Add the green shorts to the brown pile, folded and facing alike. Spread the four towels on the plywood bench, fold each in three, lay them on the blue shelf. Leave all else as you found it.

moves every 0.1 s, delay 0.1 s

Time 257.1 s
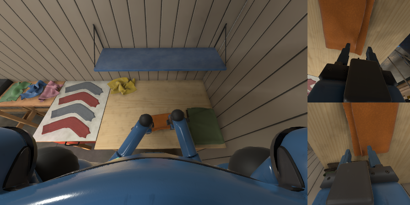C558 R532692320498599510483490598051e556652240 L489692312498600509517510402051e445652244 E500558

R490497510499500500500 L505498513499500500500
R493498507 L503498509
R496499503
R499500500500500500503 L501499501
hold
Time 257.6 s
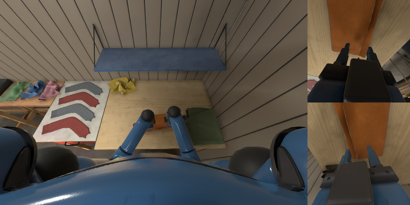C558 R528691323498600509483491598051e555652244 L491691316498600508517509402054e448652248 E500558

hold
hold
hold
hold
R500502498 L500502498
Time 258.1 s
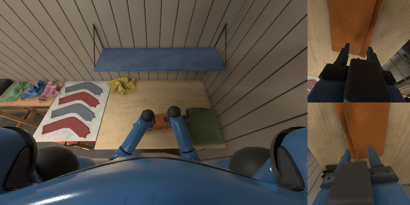C558 R528691323498600509483490598054e555652244 L491691316498600508517509402054e448652248 E500558

R500505495501500500503 L501505497502500500503
R500508493502500501500 L501509495503500500500
R500510492503501501500 L501511494503500500504
R500513493 L501513495502500501500
R500514496501500500500 L501513498502500500500
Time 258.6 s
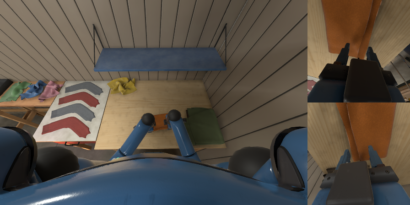C558 R528696320498599513483487598057e557652239 L492696314497599512517513402058e446652244 E500558

R501512498 L501512499501500500500
R500508499 L500509500
R500504500 L500504500
hold
hold
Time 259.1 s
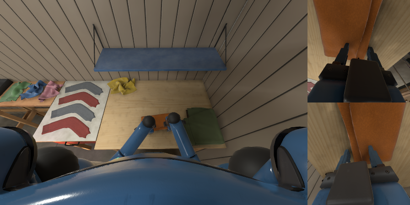C558 R528700319498599513483487598057e558652237 L492700314497599513517514402058e445652243 E500558

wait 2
R500501501 L500502501
L500503501
R500501500 L500503500
R500501500 L500502500
R500501500 L500502500
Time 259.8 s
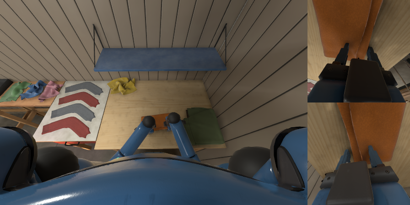C558 R529700319498599513483487598057e558652238 L492701314498599513518514403058e445652243 E500558

R500501501500500500493 L499502501500500500493
R499501502 L499501502
R499500503500500500486 L499501503500500500485
R499500504 L499501504
R500501504500500500490 L499501504499500500480
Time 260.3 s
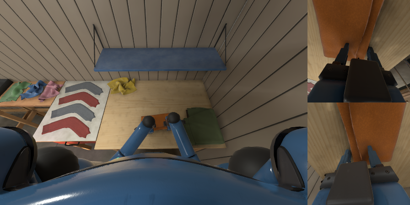C558 R528701321498599513483487598043e557652239 L491701315498599514518514403049e445652244 E500558

R500501503 L500501503499500500500
R500501503500500500492 L500502503500500500493
R499501504 L499502503
R499502504500500500492 L499502503499500500492
R499502504 L499502504
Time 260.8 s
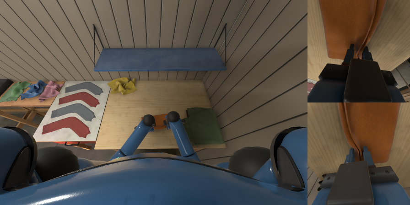C558 R528701323497599514483486598021e557652240 L491701318498599514518514403022e446652245 E500558

R500502504500500500492 L499502504499500500492
R500501504 L499502504
R500502504499500500492 L499503503500500500492
R500502504 L498503504
R500502504 L498503504499500500493
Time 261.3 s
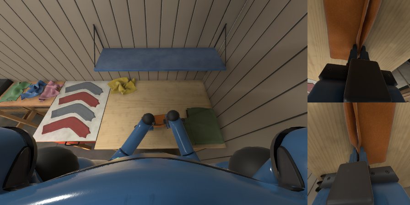C558 R528701325497599513483486598009e556652242 L491701319498599514518514403013e447652246 E500558

R500503505 L498503505499500500494
R500502504 L498504504500500501494
L498504502500500501494
R500502502 L499503501500500500494
hold
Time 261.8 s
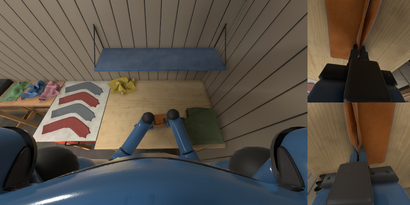C558 R527700325497599513483487598009e555652243 L491700320498599514518514403011e447652247 E500558

L498504500499501501495
L498505500499501501495
L498505500499500501495
hold
L498504500500500500500
hold
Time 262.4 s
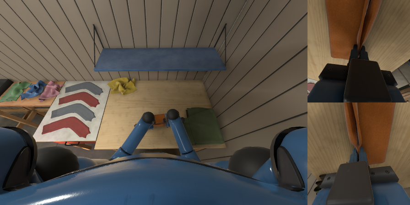C558 R527700326497599513483487598009e555652244 L491700321498599514518514403011e447652247 E500558

hold
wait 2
R500501501 L498503500
R500496501e500495499 L498499500e500495500
R500489501e500488499 L499492500e500488500
R500483501e500482500 L499485499e500482500
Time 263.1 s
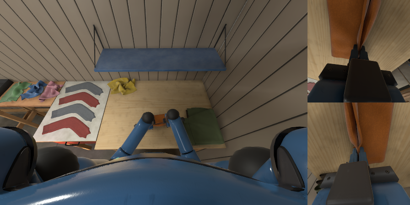C558 R527700325497599513483487598008e555652243 L491700320498599514518514403010e447652246 E500558

R500477500e500480500 L500477499e500480500
R500475499e500479500 L500475499e500479501
R500476499e500479500 L500476500e500479501
R500479500e500479500 L500478501e500479500
R500481501e500479500 L500480501e500479500
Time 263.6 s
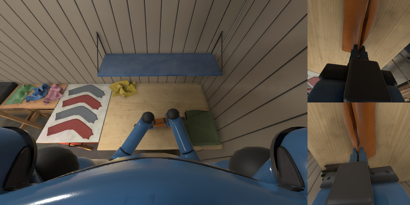C558 R527699325497599513483487598008e555653243 L491699320498599513518514403010e447653247 E500558

R500480501e500479499 L500480500e500479500
R500480500e500479499 L500480500e500479500
R500478499e500479499 L500479499e500479500
R500479499e500479499 L500479500e500479500
R500480500e500479499 L500480500e500479500
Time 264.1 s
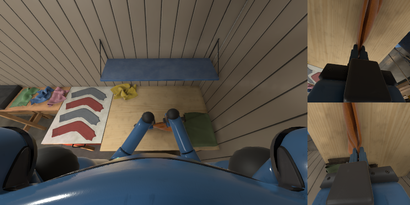C558 R527699325497599513483487598008e555653243 L491699320498599513518514403010e447653247 E500558

R500480500e500479500 L500479500e500479500
R500479500e500479500 L500479500e500479500
R500480500e500479499 L500480500e500479500
R500484500e500479499 L500484500e500479499
R500491500e500485499 L500491500e500485499
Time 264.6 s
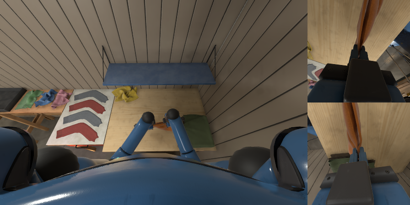C558 R527700325497599513483487598008e555652243 L491700320498599513518514403010e447652247 E500558

hold
R500499500
L500498500
hold
hold
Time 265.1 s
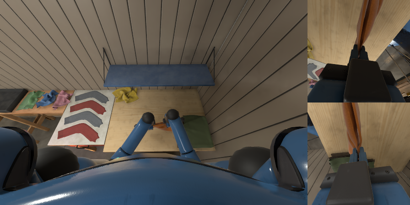C558 R527701325497599513483487598008e555652243 L491701320498599513518514403010e447652246 E500558

hold
hold
R499492503503500500500 L499492503502501501500
R498482507505501500500 L497483508504501501500
R496473511507502500500 L496474513507502501500
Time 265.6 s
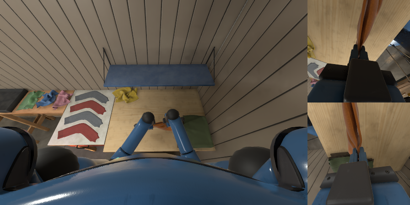C558 R527697327497599517484483597008e555652243 L490697322497599516517516403010e447652247 E500558

R495467514508502501500 L495467516509502501500
R495464515509502501500 L495463517509502502500
R495463516509502501500 L495463518509503502500
R495463516509502501500 L495463518509503501500
R495464517509502501500 L495464518509502501500
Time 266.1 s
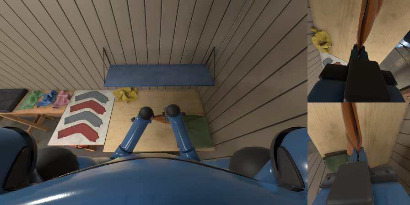C558 R524678335496594533488467594008e554652247 L487678331497595532512532406010e449652250 E500558

R494464516508502501500 L494464518509502502500
R494464516508502501500 L494464519509502501500
R494464517508502500500 L494464519508502501500
R494465517508502500500 L494465519508502501500
R494465517507502501500 L494465519508502501500
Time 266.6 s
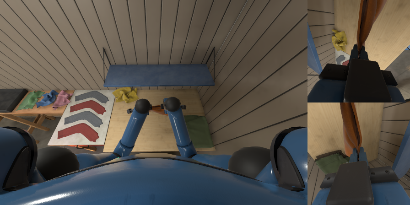C558 R520656345497588548492452587008e549651257 L484656342496588547507547412010e453651257 E500558

R494464517507502501500 L494464519507502501500
R494464517507502500500 L494464519507502501500
R494465517507502500500 L494465519507502500500
R493466518507502500500 L493466520507502500500
R493466519507502500500 L493466522507501501500
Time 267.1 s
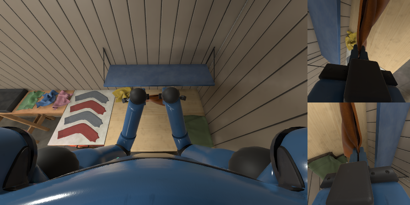C558 R517637355498581559496441581008e542648270 L480637353498582558504558418010e458648269 E500558

R493467521506501501500 L493467524507501501500
R494469523506501501500 L493469525507502501500
R494472526506502500500 L494471528507502500500
R494474528506502500500 L494474530507501500500
R494478532506501500500 L494479533507501500500
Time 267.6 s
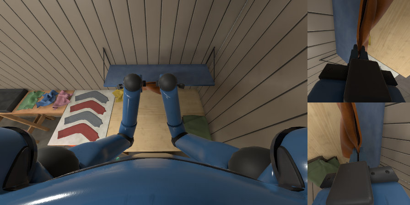C558 R513621369500574567499433574008e535641285 L476621369499574567501567426010e461643284 E500558

R494484535506500500500 L494484536506501500500
R495489537505500500500 L495488537505500500500
R495492538505500500500 L496492538505500500500
R495494538504500501500 L496494539505500500500
R496495537504500501500 L495495537504500500500
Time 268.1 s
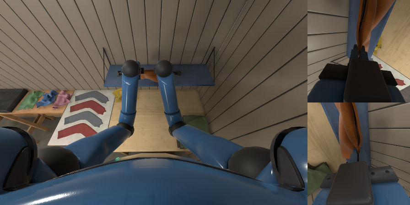C558 R510616388500569572499428569008e532634296 L474616388499569572501572431010e460636295 E500558

R497496530504500500500 L496496530504500500500
R497498521 L498497521
R498498510 L499498510
R500499502
hold
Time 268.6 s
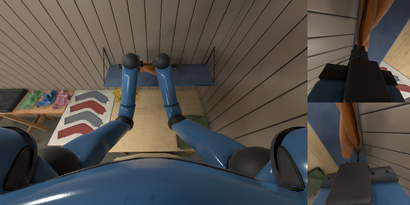C558 R509615398500567574499426567008e532630301 L472615398499567574501574433010e460633300 E500558

hold
R500499499
hold
hold
hold
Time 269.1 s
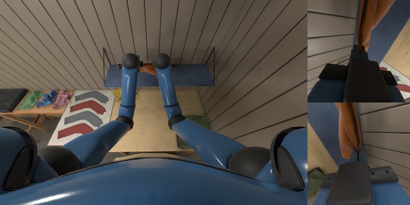C558 R509615398499567574499426567008e532630301 L472615398499567574501574433010e460633300 E500558

hold
hold
R500500505501500500500 L500499505502500500500
R500500511502500500500 L500500511
R500500517502500500500 L500501517503501500500
R500501522503500500500 L500501522504501500500
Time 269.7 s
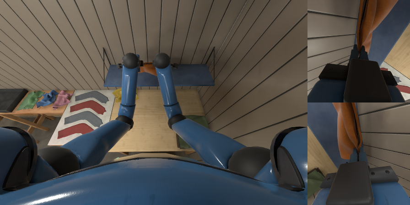C558 R509615402500566576499424566008e532629303 L472615401499566575501575434010e460632302 E500558

R500501524503500500500 L500500524504500500500
R499500523503500500500 L500500524504500500500
R500500523504500500500 L500500523504500500500
R500500523 L500499523503500500500
R500500522503500500500 L500500523503500500500
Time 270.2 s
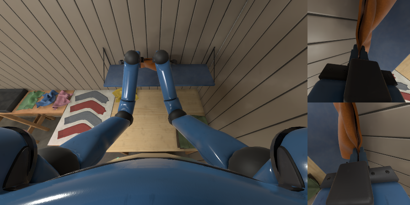C558 R509616415500562579499421562008e532624308 L472616414499562579501579438010e460627306 E500558

R500501523504500501500 L500501523504500500500
R500502523 L500501523504500500500
R500501523503499500500 L500501523503500500500
R500501523 L499502523503500500500
R500502522502500500500 L499502522503500500500
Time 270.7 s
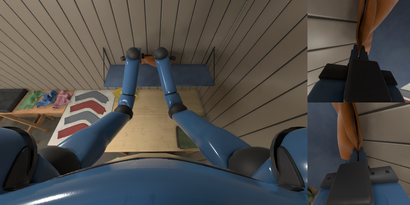C558 R509617428499558582499418558008e532618313 L472617428499558581501581442010e460622312 E500558

R500503522502500500500 L500503522
R499505521502500500500 L500505522502500500500
R500508520 L500508520
R500512517 L500512517
R500516507499500500500 L500516507499500500500
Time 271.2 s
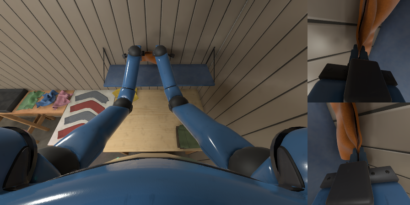C558 R509620440499556583499417556008e532610319 L472621440499556583501583444010e460615318 E500558

R500520496497500500500 L500519496497500500500
R500520487496500500500 L500519487496501500500
R500517482495500500500 L500517482495501500500
R500516480494500500500 L500515480494500500500
R500515480494500500500 L501515480494500500500
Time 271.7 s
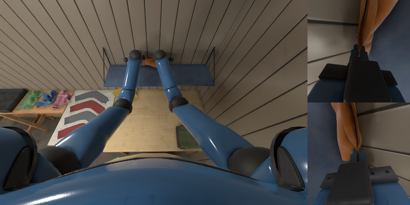C558 R509632435499563578499422563008e532615316 L472632435499563578500578437010e459619314 E500558

R500516480493500500500 L501516480494500500500
R500516480493500500500 L500517480493500500500
R500516481494500500500 L500516481493500500500
R500516481494500500500 L500515481494500500500
R500512485495500500500 L500512484495500500500
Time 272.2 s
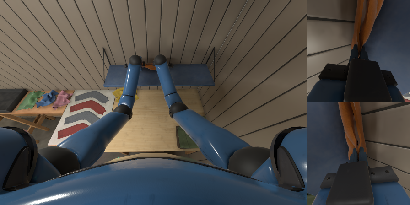C558 R509641424499572570499430572008e533622310 L472640424500571570501570429010e459626308 E500558

R500508489497500500500 L500509489496500500500
R500504494 L500504495
R500502498499500500500
L500501500498500500500
hold
